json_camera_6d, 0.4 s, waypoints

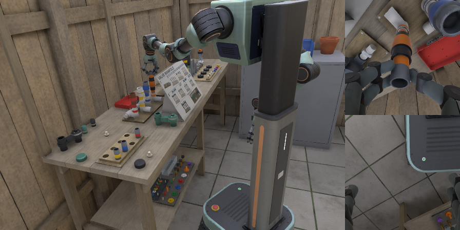R 527 133 1541, 8 90 43, -78 33 -54, 126, tips 0 -75 146, 12 74 147, -12 74 147. L -147 -280 1649, -6 71 70, -91 25 -32, 16, tips 0 15 143, 12 -19 146, -12 -16 146. Base. Camera 1451, -8 -90 -43
{"right": {"position": [0.527, 0.133, 1.541], "rotation": [0.627, 0.293, -0.722, -0.775, 0.328, -0.540], "gripper": 0.126, "thumb": [0.000, -0.075, 0.146], "index": [0.012, 0.074, 0.147], "middle": [-0.012, 0.074, 0.147]}, "left": {"position": [-0.147, -0.280, 1.649], "rotation": [0.402, 0.657, -0.638, -0.914, 0.245, -0.324], "gripper": 0.016, "thumb": [0.000, 0.015, 0.143], "index": [0.012, -0.019, 0.146], "middle": [-0.012, -0.016, 0.146]}, "base": [0.000, 0.000, 0.000]}

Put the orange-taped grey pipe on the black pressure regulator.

{"right": {"position": [0.527, 0.133, 1.541], "rotation": [0.627, 0.295, -0.721, -0.775, 0.329, -0.539], "gripper": 0.126, "thumb": [0.000, -0.075, 0.146], "index": [0.012, 0.074, 0.147], "middle": [-0.012, 0.074, 0.147]}, "left": {"position": [-0.147, -0.281, 1.649], "rotation": [0.402, 0.657, -0.637, -0.914, 0.243, -0.326], "gripper": 0.002, "thumb": [0.000, 0.015, 0.142], "index": [0.012, -0.018, 0.146], "middle": [-0.012, -0.016, 0.146]}, "base": [0.000, 0.000, 0.000]}
